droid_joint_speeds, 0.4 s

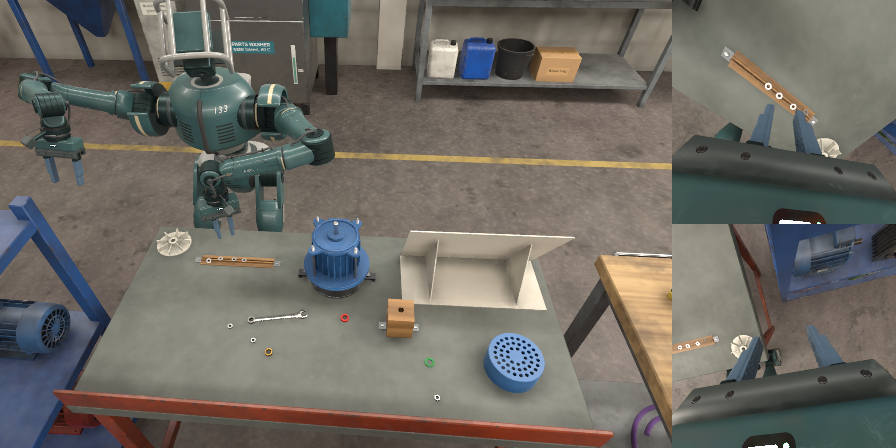R joints 143 64 -117 114 -76 93 46, 415 -311 1088, 27 -6 -96, -1 -100 6, 62. L joints 101 35 -101 112 92 -82 -77, 419 109 909, 8 2 -100, 44 -90 2, 28. Torso joints 330. Base. Camera 1319 532 1839, -72 -7 -69, -8 100 -1

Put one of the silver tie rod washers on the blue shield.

[0.01, -0.01, 0.01, -0.01, 0.01, 0.01, 0.00, 0.43, -0.30, -0.54, -0.11, -0.42, -0.08, 0.20, -0.75, 0.75, -0.004, 0.000, 0.000, 0.000]
